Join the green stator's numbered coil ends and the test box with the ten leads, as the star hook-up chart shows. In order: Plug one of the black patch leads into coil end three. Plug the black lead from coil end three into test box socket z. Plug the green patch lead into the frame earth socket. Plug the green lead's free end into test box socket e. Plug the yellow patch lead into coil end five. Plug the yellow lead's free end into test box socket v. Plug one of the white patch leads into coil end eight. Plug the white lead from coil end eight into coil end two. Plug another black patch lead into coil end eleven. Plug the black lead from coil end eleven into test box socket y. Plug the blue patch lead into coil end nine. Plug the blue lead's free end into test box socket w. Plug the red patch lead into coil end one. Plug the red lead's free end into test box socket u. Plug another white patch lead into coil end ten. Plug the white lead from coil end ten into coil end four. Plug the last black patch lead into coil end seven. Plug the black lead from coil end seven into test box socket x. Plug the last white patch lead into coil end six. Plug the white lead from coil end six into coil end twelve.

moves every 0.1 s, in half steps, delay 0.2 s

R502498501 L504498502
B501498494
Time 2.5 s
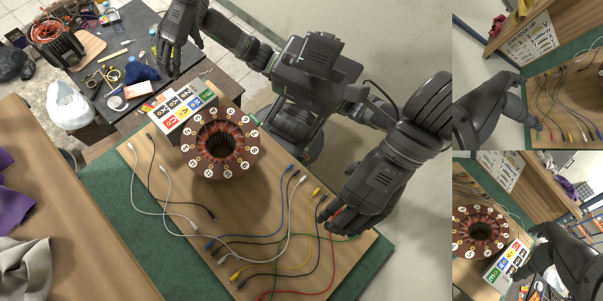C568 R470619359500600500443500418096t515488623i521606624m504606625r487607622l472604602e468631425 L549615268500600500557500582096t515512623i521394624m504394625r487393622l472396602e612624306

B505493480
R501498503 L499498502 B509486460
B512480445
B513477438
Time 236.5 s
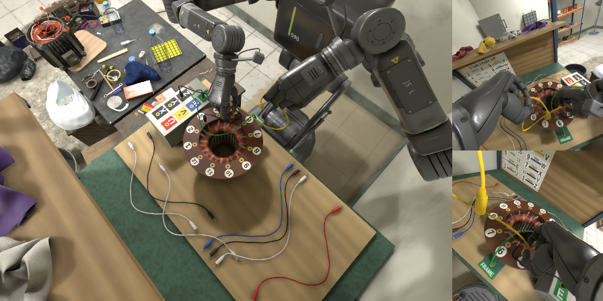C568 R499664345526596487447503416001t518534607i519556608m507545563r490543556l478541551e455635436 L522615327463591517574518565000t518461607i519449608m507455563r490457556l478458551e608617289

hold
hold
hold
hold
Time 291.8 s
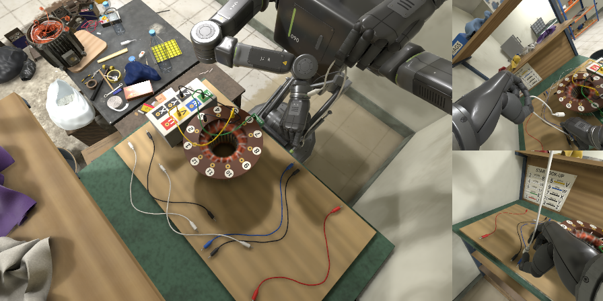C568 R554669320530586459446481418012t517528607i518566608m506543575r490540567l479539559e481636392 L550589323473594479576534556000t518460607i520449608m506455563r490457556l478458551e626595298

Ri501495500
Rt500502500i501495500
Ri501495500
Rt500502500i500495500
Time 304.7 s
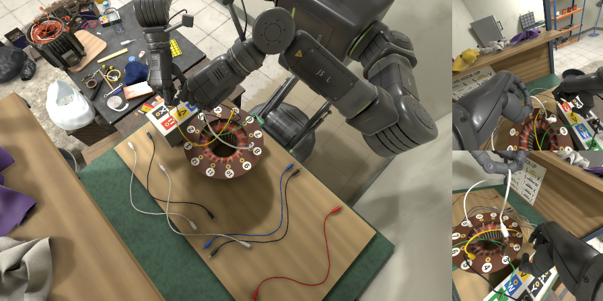C568 R462642346533594489468500405015t517526606i517568607m507544574r490540566l478539560e453624449 L477612326463591517574517565000t518460607i520449608m506455563r490457556l478458551e579603299

hold
hold
hold
hold
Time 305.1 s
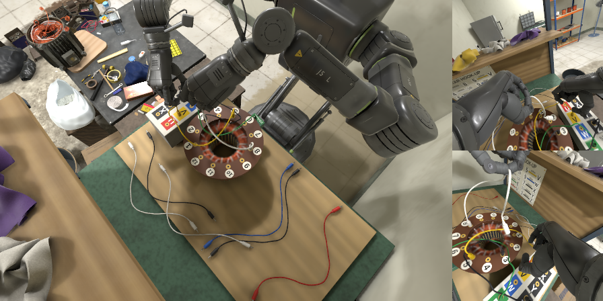C568 R462642346533594489468500405015t517526606i517568607m507544574r490540566l478539560e453624449 L477612326463591517574517565000t518460607i520449608m506455563r490457556l478458551e579603299

hold
hold
hold
hold
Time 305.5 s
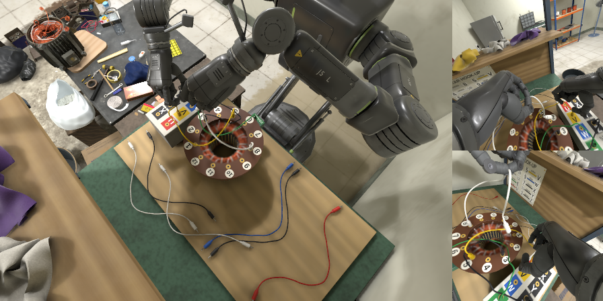C568 R462642346533594489468500405015t517526606i517568607m507544574r490540566l478539560e453624449 L477612326463591517574517565000t518460607i520449608m506455563r490457556l478458551e579603299

hold
hold
R508496502495508504500 L506498501500488500500
R512494502491518509500 L512498504500474500500
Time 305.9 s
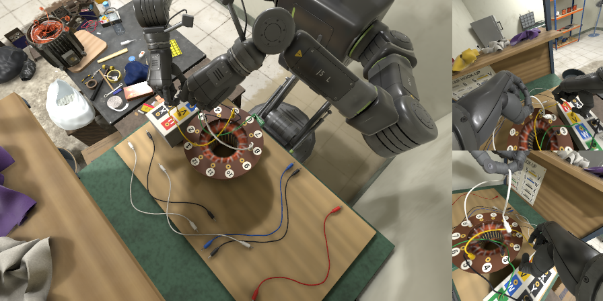C568 R462642346533594489468500405015t517526606i517568607m507544574r490540566l478539560e453624449 L477612326463591517574517565000t518460607i520449608m506455563r490457556l478458551e579603299

R514494503488526510500 L512496507499468502500
R516494504486528509500 L511496508499468502500
R517494502485526510500 L511498506500468500500
R516494499485526510500e501490516 L512498504501466498500
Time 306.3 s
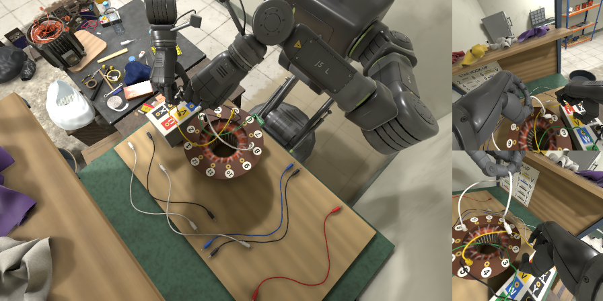C568 R463641346527594481458493409015t517526606i517568607m507544574r490540566l478539560e453623452 L479612326461591512564517575000t518460607i520449608m506455563r490457556l478458551e578600300

R516496499487528511500 L511498506500466500500
R517494502486528509500 L511498506500466500500e481474524
R520494501486526509500 L511498506500468500500
R518494500485526510500 L512498507500468500500
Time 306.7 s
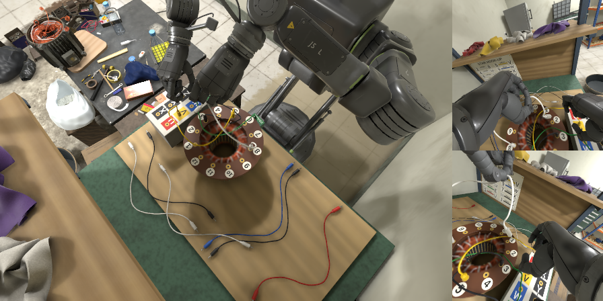C568 R466641346513593466441480422015t517526606i517568607m507544574r490540566l478539560e453622455 L480612327459591502542517589000t518460607i520449608m506455563r490457556l478458551e573595305

R518496500487526511500 L510498507498466499500e477472531
R518496500487528511500 L510498507498466499500e482460538
R518496500486528509500 L509496509500468500500e485456542
R519496499485528510500 L509498509500468500500e487458543
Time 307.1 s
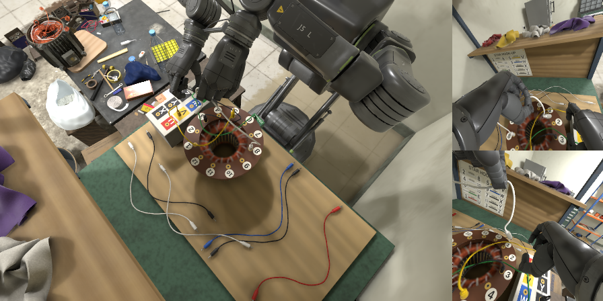C568 R468640346501590456431469435015t517526606i517568607m507544574r490540566l478539560e453622453 L482612327460591493523517596000t518460607i520449608m506455563r490457556l478458551e569591309

R519494499485526510500 L509496509500468500500e483460545
R519496499488526510500 L509498509500466500500e482464547
R516496499488524510500 L510498507501468498500e484466548
R516496499488522510500 L508498506501470498500e485472546
